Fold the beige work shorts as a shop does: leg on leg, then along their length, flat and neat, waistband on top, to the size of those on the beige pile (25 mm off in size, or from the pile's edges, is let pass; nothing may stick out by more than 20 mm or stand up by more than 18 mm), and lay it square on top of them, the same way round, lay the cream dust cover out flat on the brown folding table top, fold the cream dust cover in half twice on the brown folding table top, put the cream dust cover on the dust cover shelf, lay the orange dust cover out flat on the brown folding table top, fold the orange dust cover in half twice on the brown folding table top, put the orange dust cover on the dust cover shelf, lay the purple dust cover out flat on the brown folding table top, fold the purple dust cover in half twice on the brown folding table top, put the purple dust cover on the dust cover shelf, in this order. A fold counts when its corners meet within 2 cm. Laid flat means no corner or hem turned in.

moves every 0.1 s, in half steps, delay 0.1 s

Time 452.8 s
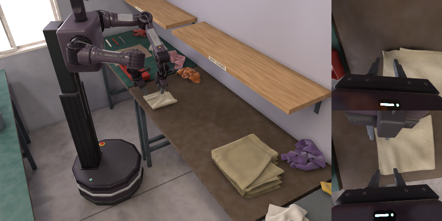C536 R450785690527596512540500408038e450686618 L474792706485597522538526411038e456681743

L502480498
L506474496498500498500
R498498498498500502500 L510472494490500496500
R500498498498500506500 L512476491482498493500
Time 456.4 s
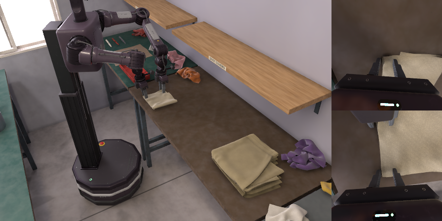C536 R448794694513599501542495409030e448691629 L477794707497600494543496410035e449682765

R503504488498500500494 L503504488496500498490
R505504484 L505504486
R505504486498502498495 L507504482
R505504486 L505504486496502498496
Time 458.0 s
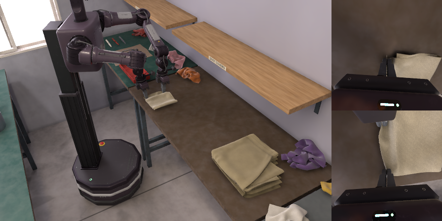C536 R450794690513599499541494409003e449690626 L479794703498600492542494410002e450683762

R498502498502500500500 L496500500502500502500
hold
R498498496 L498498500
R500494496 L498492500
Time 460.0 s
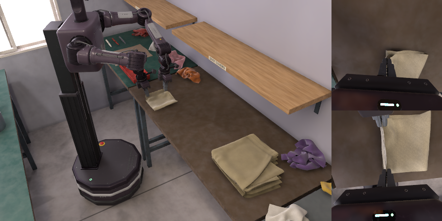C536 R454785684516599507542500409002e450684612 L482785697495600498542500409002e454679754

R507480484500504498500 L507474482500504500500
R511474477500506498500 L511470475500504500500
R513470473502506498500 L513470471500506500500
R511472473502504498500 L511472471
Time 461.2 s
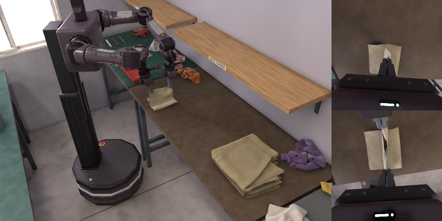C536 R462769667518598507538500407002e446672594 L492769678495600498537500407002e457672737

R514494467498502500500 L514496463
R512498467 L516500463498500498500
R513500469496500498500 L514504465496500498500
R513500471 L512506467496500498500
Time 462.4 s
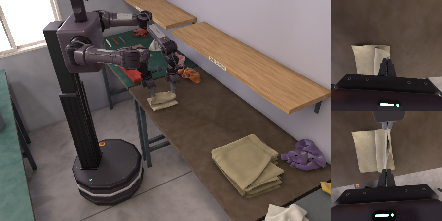C536 R465773663521598498537490408002e448673599 L495774672499599489537490408002e457677737

R484524533492500496500 L485520527490500496500e496504546
R485526529492500496500 L485520529490500496500e494512548
R485528529490500496500 L485524529492500496500e492518544
R485526531490500496500 L487524529492500496500
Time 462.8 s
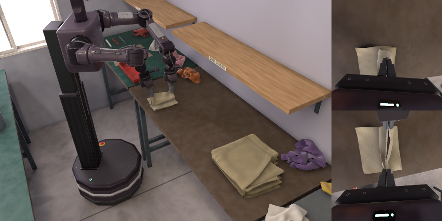C536 R462779670524597491537482409002e450677612 L492779678502598482537483409002e455679748

R485526531492500496500 L485524529490500496500
R485526529492500494500 L485524529490500496500
R485528529492500496500 L485524529492500496500
R487526529494500496500 L485522529492500496500
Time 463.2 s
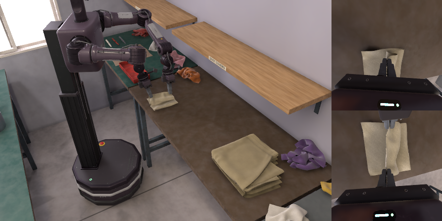C536 R459785677526595484536475410002e450683625 L489785685504597475536475410002e452682758

R487526529496500498500 L485522529492500496500
R485524527496500498500 L485522527492500496500
R489518521 L489516521
R493510512 L493508512498500498500
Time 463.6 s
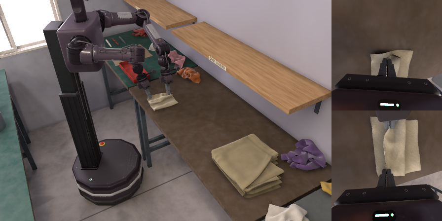C536 R457790683528594481536472411002e448688634 L487790691506595470536470412002e448685766

L496504504
hold
R498498498 L498498498
hold
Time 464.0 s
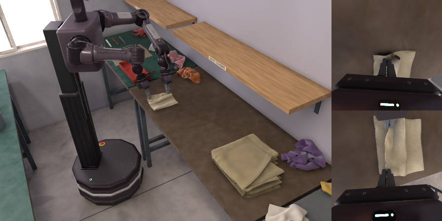C536 R456791684528594481536472411002e448688635 L487790691506595469535469412002e448685767

hold
hold
hold
L500500500
hold
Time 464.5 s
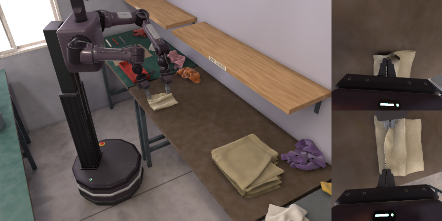C536 R456791684528594481536472411002e448688635 L487790691507595469535469412002e448685767

hold
hold
R498492496502500502500 L498488498502500502500
R500484492506500502500 L498478496506500502500
R501474488508500502500e509476470 L502470490510500504500
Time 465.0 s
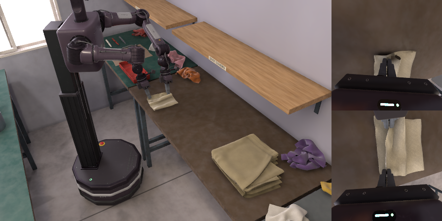C536 R457790684527595483536473411002e449687632 L487789692506595470536470411002e448684766

R503468486510500504500 L501462488512500505500
R503466484510500504500 L501458488514500505500
R503464482510500504500 L503460488514500505500
R503462480512500505500 L503462486514500505500
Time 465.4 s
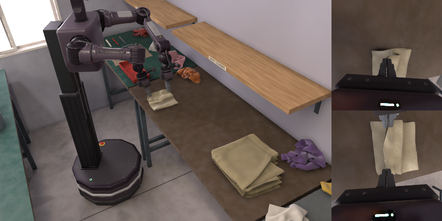C536 R457783681525596490537481409002e451681622 L488781689502598480536480409002e452679759

R503464478512500505500 L503462484514500505500
R505466476512500505500 L503464482514500505500
R507466478512500505500 L505466480514500505500
R507468476512500505500 L505468478512500503500
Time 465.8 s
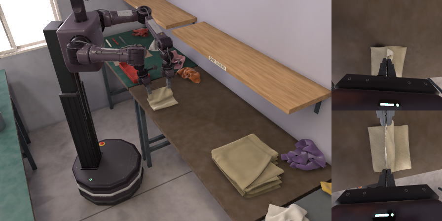C536 R459775676521598499537491408002e450677608 L489773686498599490537492408002e455674749

R505470476512500503500 L503472480510500504500
R503478482508500504500 L501480486508500504500
R502486490506500502500 L502488490506500502500
R500492496
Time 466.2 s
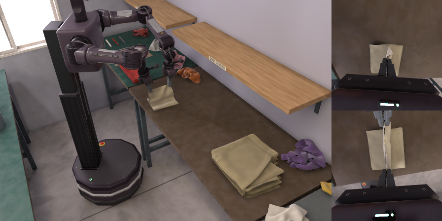C536 R460770671518598506537499407002e447675598 L490768682495600497537499407002e456672742

hold
hold
hold
hold
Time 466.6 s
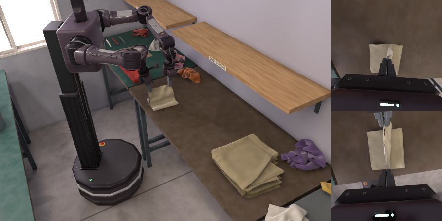C536 R461769671518598507537500407002e447674597 L490768682495600498537500407002e456672741

hold
L498498500 B501498500
B505491500
B511479500
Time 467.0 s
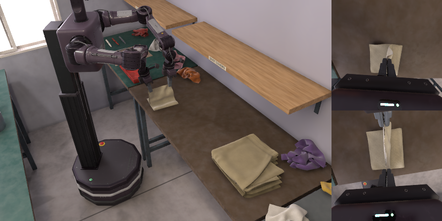C536 R461769670518598507537500407002e448674596 L491768681495600498537499407002e457672740

B517466500
B522457500
B526451500
B527449499
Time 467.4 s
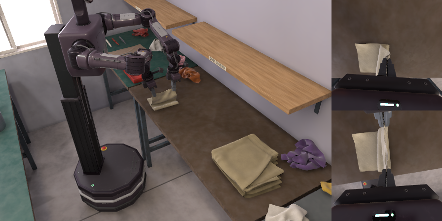C536 R470769651518598507537500407002e456674577 L499768661495600498537500407002e466672721

B525451500
B522457500
B518466500
B512478500
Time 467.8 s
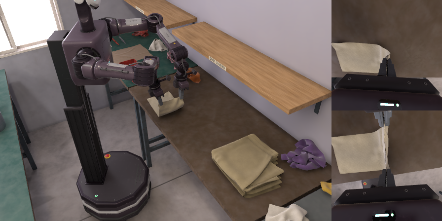C536 R479769630518598508537500407002e465674558 L509768641495600498537500407002e475671702

B504491500
hold
hold
hold
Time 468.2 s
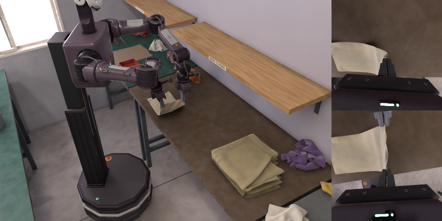C536 R479769630518598507537500407002e466674556 L509768640495600498537500407002e475671700

hold
hold
hold
hold
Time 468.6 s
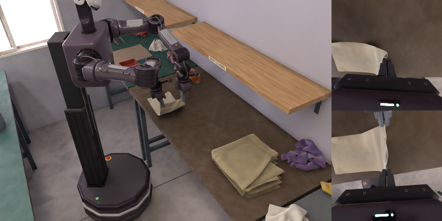C536 R480769628518598507537500407002e466674555 L510768639495600498537500407002e476672699

hold
hold
hold
R502506494502500500500 L500506496502500500500
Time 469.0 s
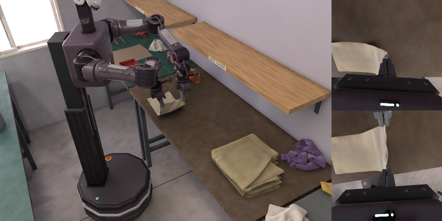C536 R480769629518598507537500407002e466674555 L509768640495600498537500407002e475672699

R503514488504500502500 L502516492504500502500
R505524482506500504500 L501526488506500504500
R509530480508500504500 L503532486508500504500
R509532480508500504500 L503534486508500502500
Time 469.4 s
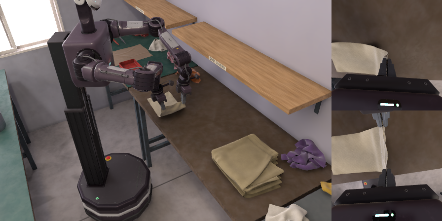C536 R481774625516598512537505407002e464678550 L510773637493600503537505407002e476675691

R507532482508500504500 L501536486508500502500
R505532484508500502500 L501538488508500502500
R507534482506500502500 L500538490506500502500
R505534482506500502500 L500538492506500502500
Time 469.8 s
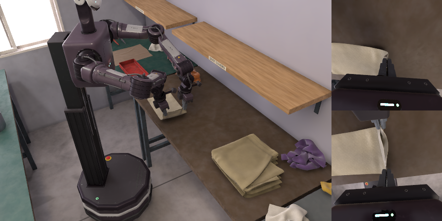C536 R483782621514598517537511408002e460682544 L511782634491599508537511408002e475681680

R503532486506500502500e491510486 L500536494
R502524490e496508496 L498528496502500500500
R500514496 L498516498502500500500
R498506500
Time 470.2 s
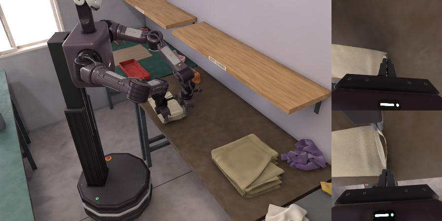C536 R484788618513597520537514408002e459684541 L512789632490599511537514408002e472686673

hold
hold
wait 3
R498496504 L496498504
L496500506
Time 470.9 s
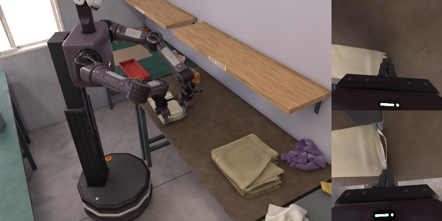C536 R484788618513597520537514408002e459684541 L512789633490599511537514408002e472686673

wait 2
L496498502
hold
R498496506496500498500 L494496508496500498500
R495492512492500496500 L493492512492500496500
